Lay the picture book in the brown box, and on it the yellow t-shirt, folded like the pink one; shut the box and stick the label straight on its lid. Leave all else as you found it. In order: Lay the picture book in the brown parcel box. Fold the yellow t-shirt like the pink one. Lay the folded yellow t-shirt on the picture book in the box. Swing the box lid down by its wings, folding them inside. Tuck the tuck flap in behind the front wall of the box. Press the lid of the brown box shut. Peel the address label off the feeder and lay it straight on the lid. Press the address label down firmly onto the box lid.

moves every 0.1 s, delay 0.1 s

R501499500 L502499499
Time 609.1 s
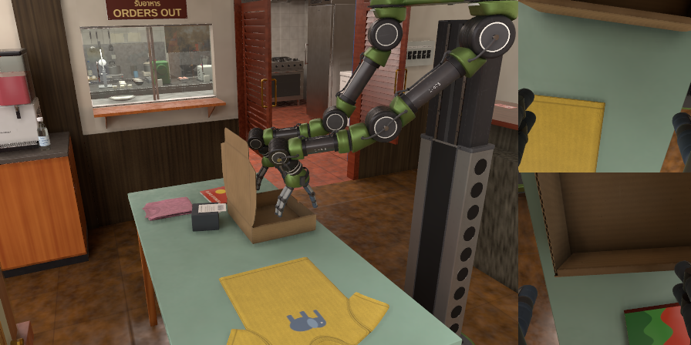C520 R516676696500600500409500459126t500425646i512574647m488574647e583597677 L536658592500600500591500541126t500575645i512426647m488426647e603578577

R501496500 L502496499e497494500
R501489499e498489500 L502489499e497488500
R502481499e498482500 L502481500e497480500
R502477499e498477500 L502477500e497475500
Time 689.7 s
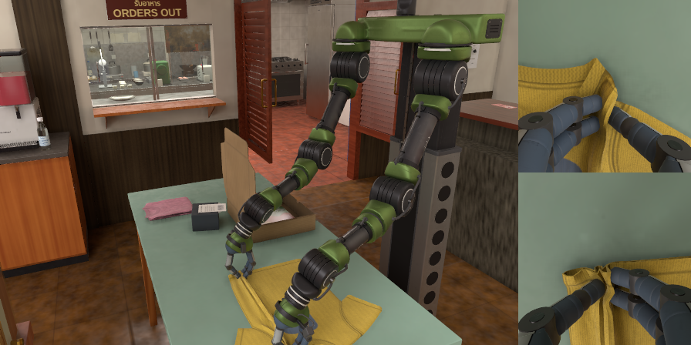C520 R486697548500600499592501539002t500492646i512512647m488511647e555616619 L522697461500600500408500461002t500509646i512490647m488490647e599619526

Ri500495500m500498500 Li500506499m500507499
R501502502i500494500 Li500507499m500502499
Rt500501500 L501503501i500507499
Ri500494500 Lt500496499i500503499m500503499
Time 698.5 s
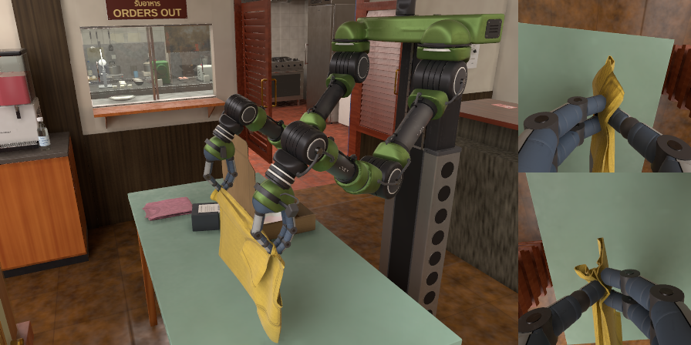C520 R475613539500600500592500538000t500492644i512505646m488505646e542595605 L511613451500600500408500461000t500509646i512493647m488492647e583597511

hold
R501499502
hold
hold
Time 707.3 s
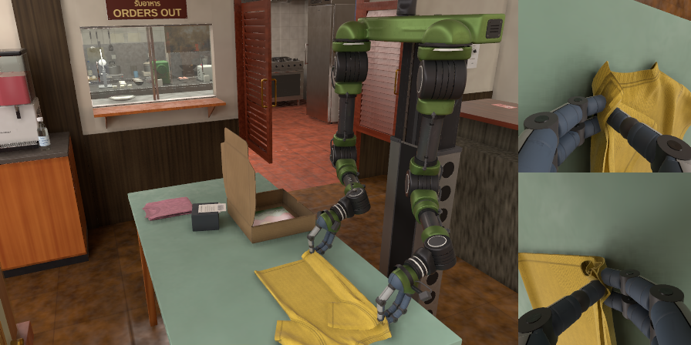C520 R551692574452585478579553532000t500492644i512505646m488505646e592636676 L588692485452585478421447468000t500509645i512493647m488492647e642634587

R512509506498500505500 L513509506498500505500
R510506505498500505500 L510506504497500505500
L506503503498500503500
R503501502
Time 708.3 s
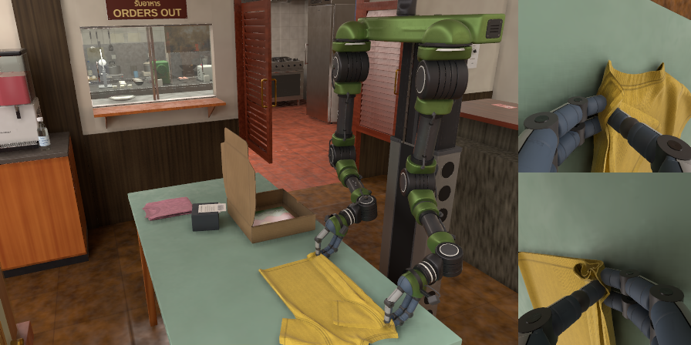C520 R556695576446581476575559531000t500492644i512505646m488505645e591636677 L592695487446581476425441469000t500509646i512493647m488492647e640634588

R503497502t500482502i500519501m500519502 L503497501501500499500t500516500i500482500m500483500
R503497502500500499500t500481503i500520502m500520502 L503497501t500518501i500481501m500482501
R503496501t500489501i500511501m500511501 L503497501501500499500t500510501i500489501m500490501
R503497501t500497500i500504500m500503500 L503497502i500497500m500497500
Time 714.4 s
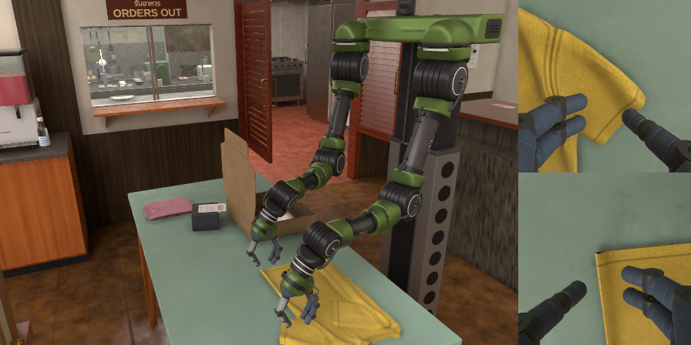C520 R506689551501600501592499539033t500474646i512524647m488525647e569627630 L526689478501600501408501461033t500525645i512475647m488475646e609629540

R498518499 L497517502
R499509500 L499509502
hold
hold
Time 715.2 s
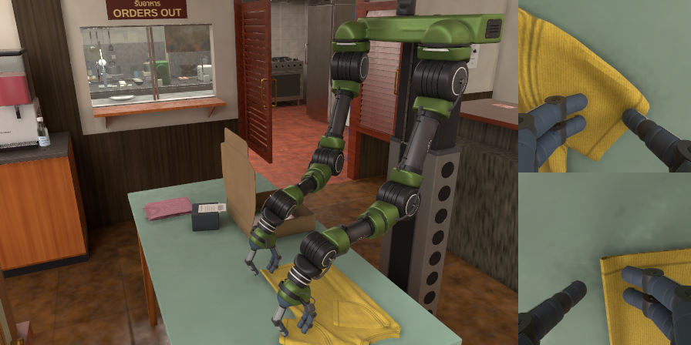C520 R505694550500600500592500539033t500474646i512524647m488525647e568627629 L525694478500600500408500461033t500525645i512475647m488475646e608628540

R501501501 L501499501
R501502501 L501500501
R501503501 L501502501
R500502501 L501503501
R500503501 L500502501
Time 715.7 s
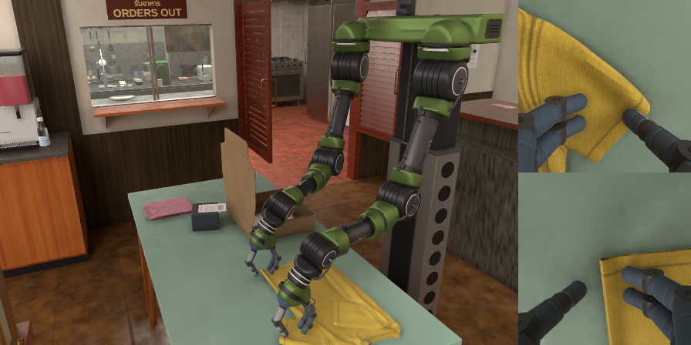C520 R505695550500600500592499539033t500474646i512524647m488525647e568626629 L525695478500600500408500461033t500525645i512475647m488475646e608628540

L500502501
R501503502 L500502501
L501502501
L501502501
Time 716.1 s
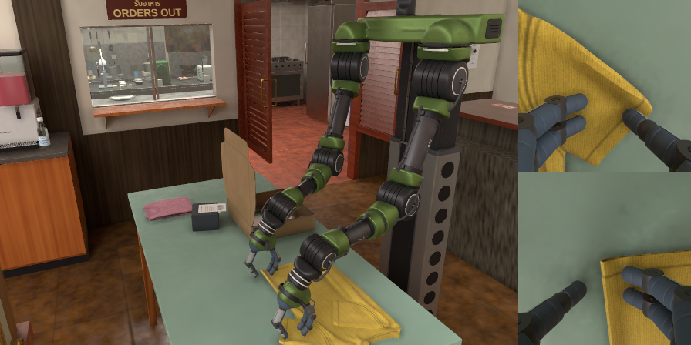C520 R505696550500600500592499539033t500474646i512524647m488525647e568626629 L525696478500600500408500461033t500525645i512475647m488475646e608628539

R501501501 L501502501
L501503501
R500502501 L500502501
hold
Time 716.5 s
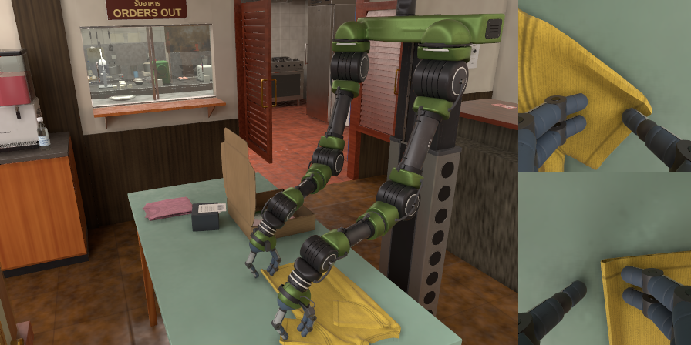C520 R505697550500600500592499539033t500474646i512524647m488524647e568626628 L525697478500600500408500461033t500525645i512476646m488475646e608628539

hold
Ri500501500 Lt500501500
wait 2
R501501501t500505500i500495500m500495500 Lt500496500i500505500m500504500
L502502502
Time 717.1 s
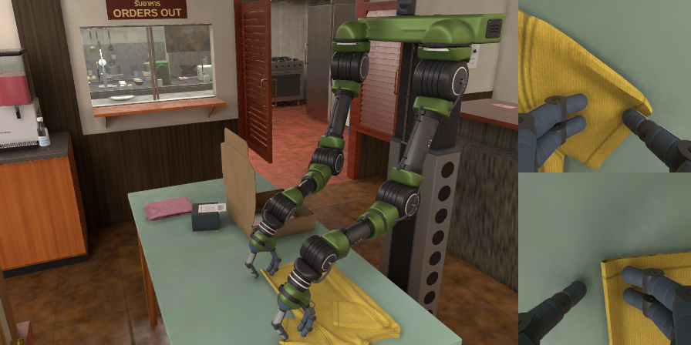C520 R505697550501600500592499539029t500476646i512522646m488522646e568626628 L525697478500600500408500461029t500524645i512477646m488477646e608628539

R502501502t500505500 Lt500496500m500504500
R502501502t500505500i500496500m500496500 Lt500496500i500505500m500504500
R503501502t500505500i500496500m500496500 L502501502t500496500m500504500
R503501502t500505500i500496500m500496500 Lt500496500i500504500m500504500
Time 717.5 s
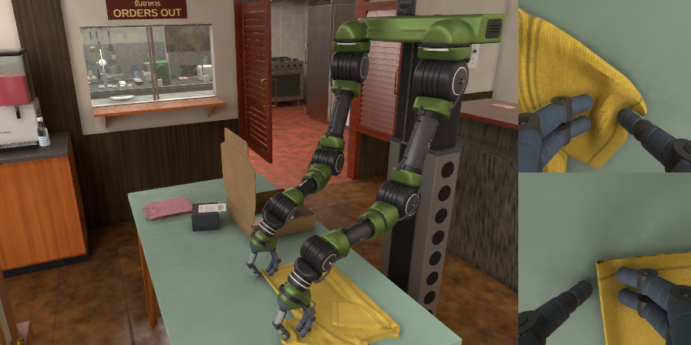C520 R506697551501600500592499539018t500482646i512517646m488518646e569626629 L525697479500600500408500461020t500519645i512482646m488482646e608628539

Rt500505500i500496501m500496501 L502502502t500496500i500504500m500504500
R502501502t500505500i500496501m500496501 Lt500496500i500504500m500504500
R502501502t500505500i500496500m500496500 L503502502i500504501m500504501
R503501502t500505500i500495500m500495500 Lt500497501i500504501m500504501
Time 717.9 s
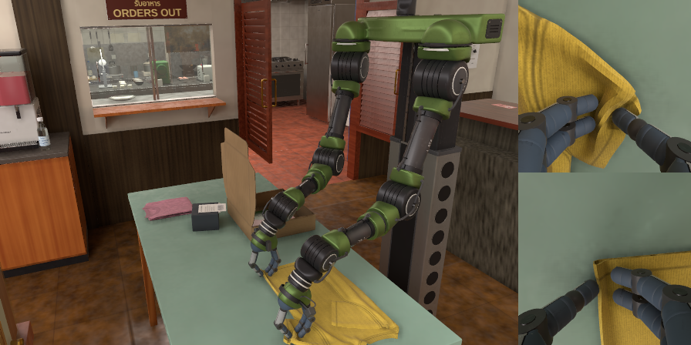C520 R506697551501600500592499539007t500488646i512513646m488513646e569627629 L525697479500600500408500461011t500515645i512487647m488486646e608628540

R503502502t500505500i500495500m500495500 Lt500497500i500504500m500504500
Rt500505500i500496500m500496500 L502502501t500496500i500505500m500505500
R502502502t500506500i500495500m500495500 Lt500496500i500505500m500505500
R502502502t500506499i500496500m500496500 L502502502t500496500i500505500m500505500
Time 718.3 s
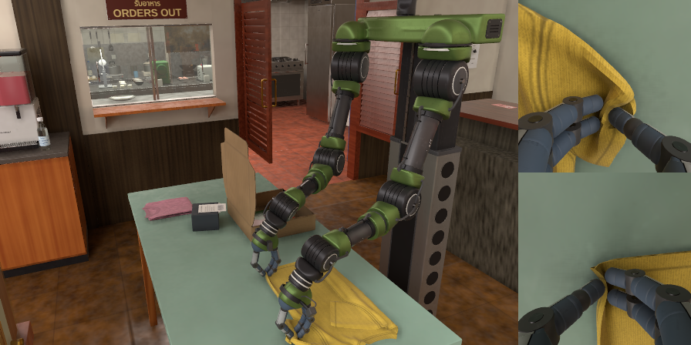C520 R507697551500600500592500539000t500493646i512508647m488509647e569627630 L526697479500600500408500461002t500511645i512492647m488491647e608628540

R503502502t500506499i500495500m500495500 L502502502t500496500i500505500m500505500
R503502502t500502499i500495500m500495500 L502503502t500496500i500505500m500505500
R503502502i500494500m500494500 L502503502t500496500i500505500m500505500
R502502502i500494500m500499500 Lt500499500i500506500m500506500
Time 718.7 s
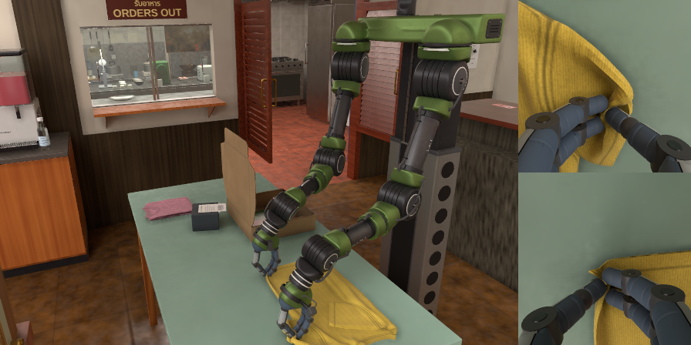C520 R508697551500600500592500539000t500492647i512505647m488506647e570627630 L526697479500600500408500461000t500509646i512495647m488494647e609629540

Rt500510496i500495498m500495498 L502503502t500494498i500505498m500505498
Rt500521489i500487493m500487493 Lt500483491i500514493m500513493
Rt500530482i500480488m500479488 Lt500473484i500521488m500521488
Rt500531480i500478487m500477487 Lt500471482i500523486m500523487
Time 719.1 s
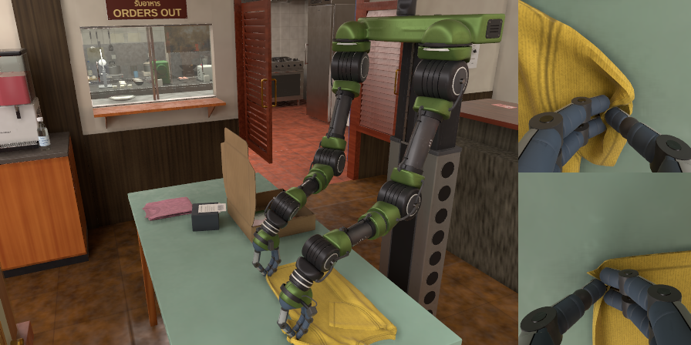C520 R508697552500600500592500539000t500494646i512504647m488505647e570628630 L526697479500600500408500461000t500508645i512496647m488496647e609629540

Rm500478488
Rt500529482 Li500523487
hold
L502502502
R501500501 L502499502
R501498502500500501500 L503496502500500501500
R502496502499500502500 L503491502
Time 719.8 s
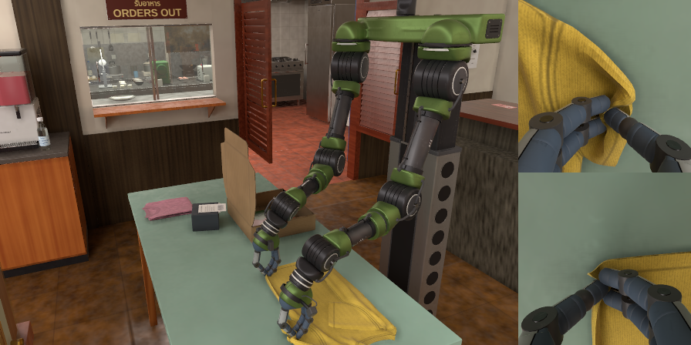C520 R508697552500600500592500539000t500495645i512503646m488505646e570628630 L526696479500600500408500461000t500508645i512497647m488496647e609629540

R502493502 L504486502499500502500
R503491503499500502500 L505482503499500502500
R503490503499500502500 L507481504499500502500
R504490503499500503500 L508481504499500502500
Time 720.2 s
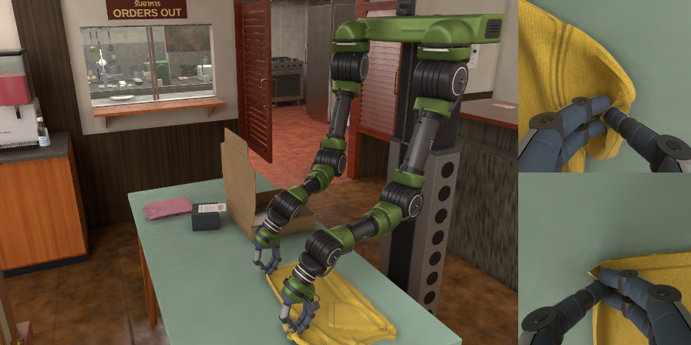C520 R508694552498600499592502539000t500495645i512503646m488505646e572629632 L528691480497600499408497461000t500508645i512497647m488496647e612630542

R504491503499500503500 L508481504499500502500
R505491503499499503500 L509482504499500503500
R505491504499499503500 L510483505
R506491504498500503500 L512483506499500503500
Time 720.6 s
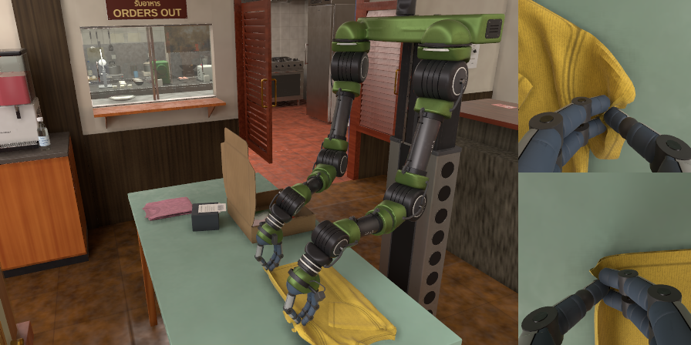C520 R510691553494600498592506540000t500495645i512503646m488505646e574630635 L530685481495600498408494461000t500508645i512497647m488496647e616632545

R506492504498500503500 L512483506499500503500
R507493504498500503500 L514485507499500503500
R507494505499500503500 L514486507499500503500
R508494505499500503500 L515487507498500503500
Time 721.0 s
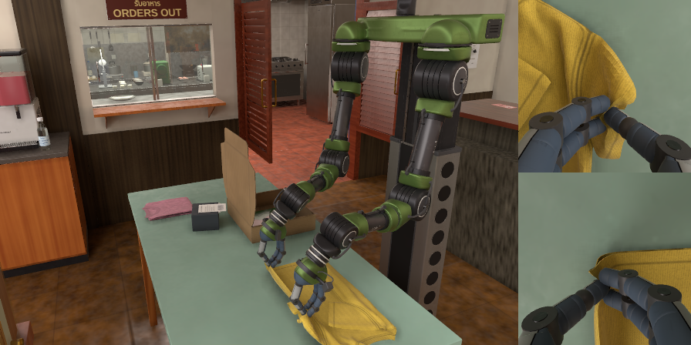C520 R512689554490599496591511539000t500495645i512504646m488505646e577632638 L535680483490599496409490461000t500508645i512497647m488496647e621634549

R508494505498500503500 L516488508498500503500
R509495505498500503500 L517488508499500503500
R509496505499500503500 L517490508499500503500
R508496504499500503500 L516491507499500503500
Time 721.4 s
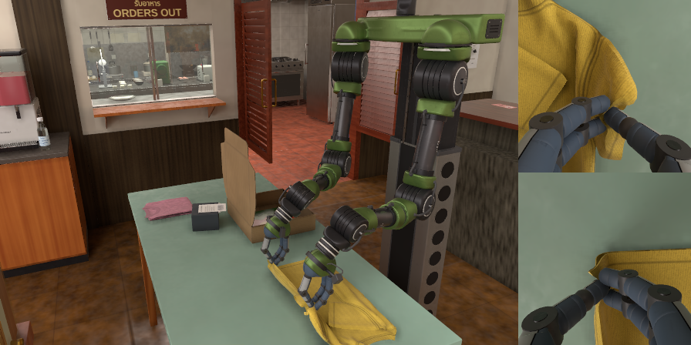C520 R514687555487599494591514539000t500495645i512504646m488505646e579633641 L540676485487599495409486461000t500508645i512497647m488496647e626635553

R508496504499500503500 L515492507499500503500
R506497504 L512493506499500502500
R505497503499500502500 L510495505
L506497503
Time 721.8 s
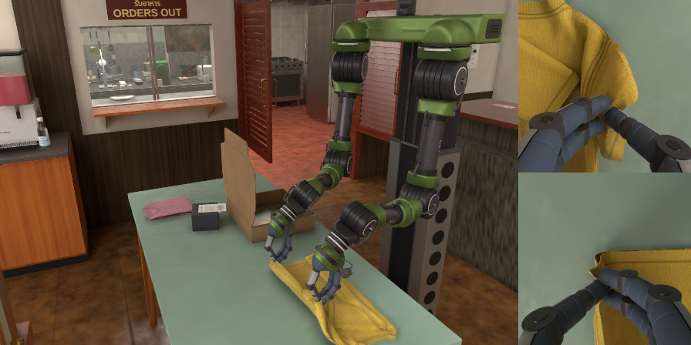C520 R516686556484599493590517539000t500495645i512504646m488505646e581634644 L544674487484599494409483461000t500508645i512497647m488496647e630636557

hold
R501500501
hold
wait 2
R502499502 L504499503499499501500
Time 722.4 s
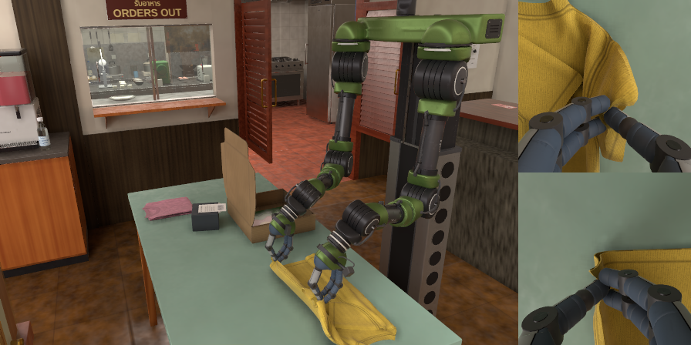C520 R517686556484598493590518539000t500495645i512504646m488505646e582634644 L545674487485599494409483461000t500508645i512497647m488496647e631636557

R503499503499500502500 L506499504499499502500
R505499503498500503500 L510500505498500504500
R506500504498500504500 L513500506498500505500
R507500504498500505500 L516501508498500505500
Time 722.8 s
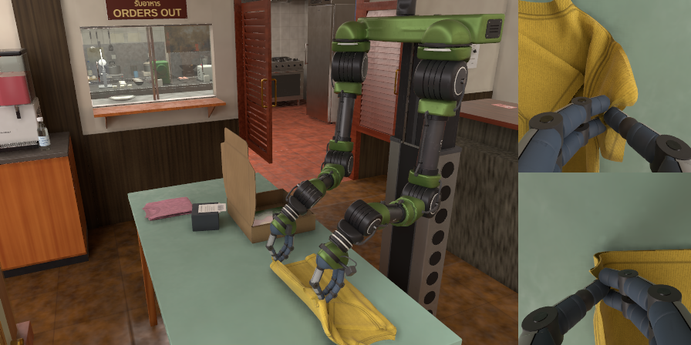C520 R518686557482598492590520539000t500495645i512504646m488505646e583635646 L547674488482598492410480461000t500508645i512497647m488496647e634637560

R508501505498500506500 L517502509498500505500
R509501505497500506500 L518502509497500506500
R509502505497500506500 L518503508497500506500
R509502505497500506500 L518504508497500507500
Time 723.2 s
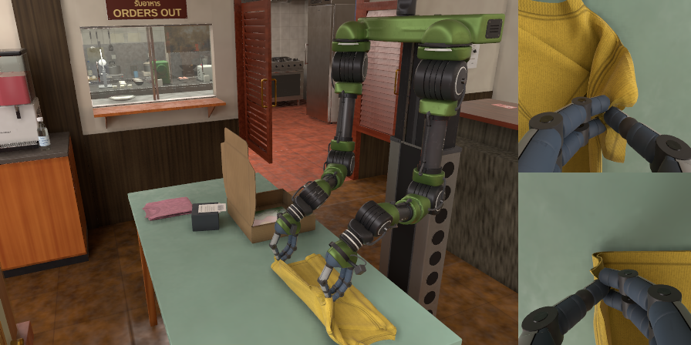C520 R520687558475596489588527538000t500495645i512504646m488505646e586636650 L553675490475596489412473462000t500508645i512497647m488496647e641637567

R509502504497500506500 L518505508497500506500
R509502505497500506500 L518505508497500506500
R508502504497500506500 L517505509496500506500
R509503505497500506500 L517506508497499507500
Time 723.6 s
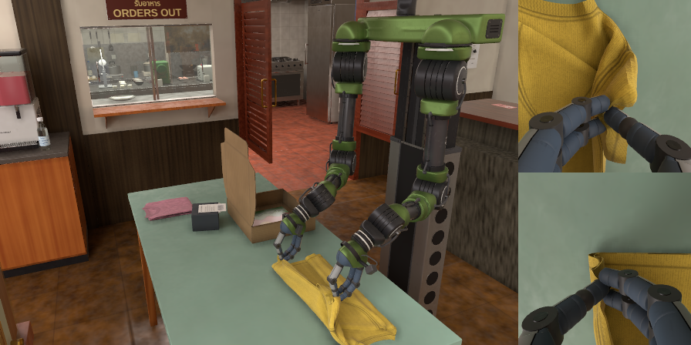C520 R523688559468594485586535537000t500495645i512504646m488505646e588636654 L559677493468593486414465463000t500508645i512497647m488496647e647636575

R508503505497500507500 L517507509497499507500
R508503505497500507500 L517507508497500507500
R509504504497500506500 L516508508497500506500
R508504504497500505500 L515510507497500506500
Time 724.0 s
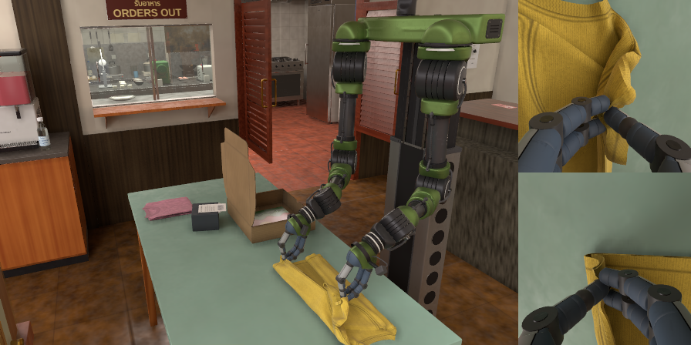C520 R526689561461590482583543535000t500495645i512504647m488505646e590637658 L564679496460590482417456464000t500508645i512497647m488496647e651634582

R508504504498500505500 L514511507497500505500
R507505504498500505500 L514512507498500505500
R507505503498500505500 L513512506498500505500
R507505503498500505500 L510510505
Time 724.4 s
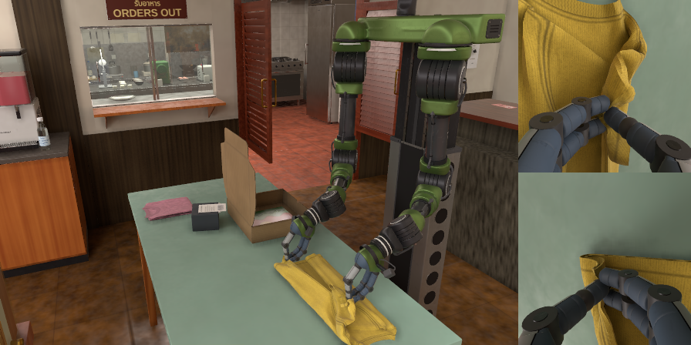C520 R528690562456588480581548534000t500495645i512504647m488505647e591637661 L568683497455587480420451465000t500508645i512497647m488496647e653633588

R507505503498500505500 L506505503499500502500
R505503503 L503502502
hold
hold
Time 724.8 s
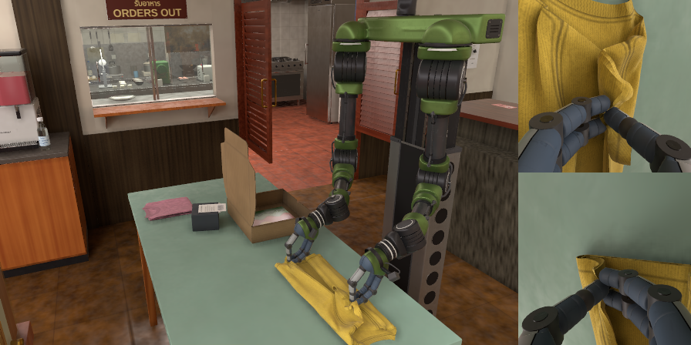C520 R530692562452585479578553533000t500496645i512504647m488505647e592637662 L570685498453586479421449466000t500508645i512497647m488496647e653632590

hold
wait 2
R501500501499500501500 L502501501500500499500
R502501501 L503502501501500498500
R503502502499500502500 L505504502501500496500
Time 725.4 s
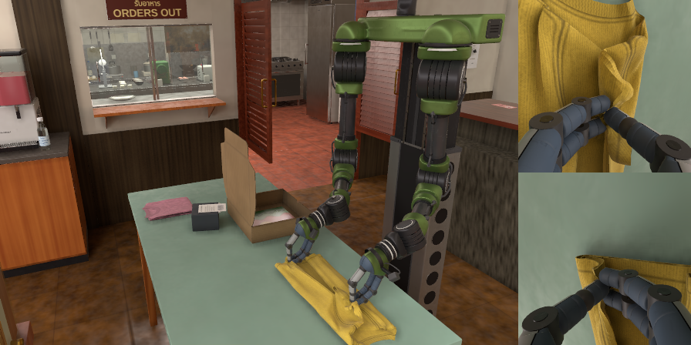C520 R530692562451584478578554533000t500496645i512504647m488505647e592637662 L571686498455587479420450466000t500508645i512497647m488496647e653632590

R503502502 L506505502502500495500
R504503502499500502500 L507507503502500494500
R504503502499500502500 L508508503503500493500
R505503502499500503500 L509509503503500492500
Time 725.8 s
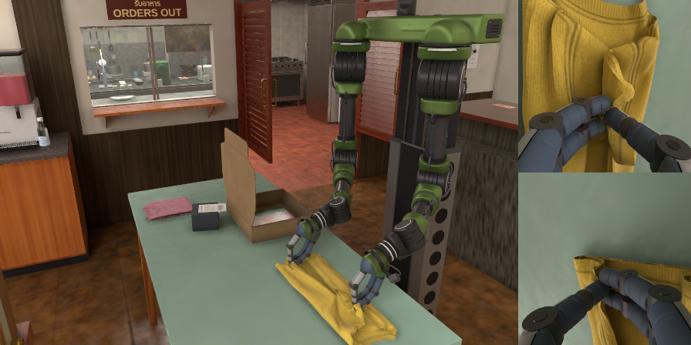C520 R531693563450583477577555532000t500496645i512504647m488505647e592637663 L573688499460590482418456464000t500508645i512497647m488496647e653632589

R504503502499500503500 L509509503503501492500
R504503503 L509509502503500493500
R504503503499500502500 L508508502503500493500
L507506502503500494500
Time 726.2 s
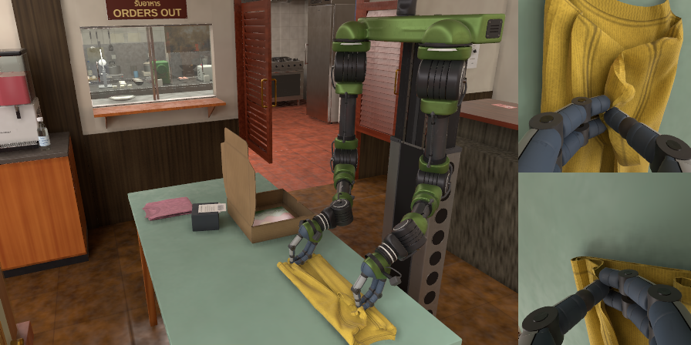C520 R532694563447582476575558532000t500496645i512504647m488505647e592637664 L576691500468594485414465463000t500508645i512497647m488496647e653633588

R503502502499500502500 L505504502
L503502501501500498500
L502501501
L501500501500500499500
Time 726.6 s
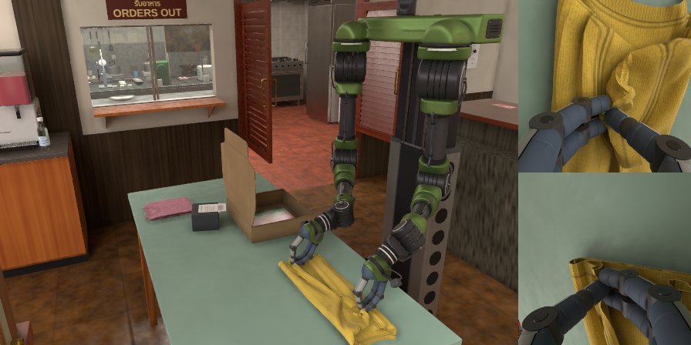C520 R532695564446581476574559531000t500496645i512504647m488505647e592637664 L577693500471595487413469463000t500508645i512497647m488496647e652633587

hold
hold
hold
R502498501500500499500t500523485i500483490m500482490 L502499500t500476486i500519489m500518490
Rt500506494i500498496m500497496 L503498501t500492494i500503496m500502496
